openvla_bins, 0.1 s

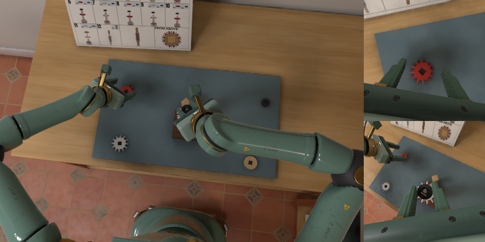R 13 -33 888, -30 -30 91, 82 -56 9, 29. L -197 -113 1121, 35 -27 90, 82 55 -15, 70. Base. Camera 1125, -2 -22 -98

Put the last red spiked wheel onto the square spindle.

128 128 129 128 128 128 1 128 128 128 128 128 128 162 128 128 128
